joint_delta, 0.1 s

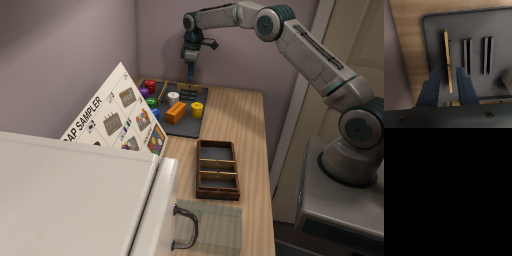R joints 29 59 2 52 -2 69 -39, 667 -323 929, 0 0 -100, -21 98 0, 22. Torso joints 530. Camera 286 813 1521, 24 -78 -58, -94 -34 7

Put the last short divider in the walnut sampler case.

R500507500503500490500500
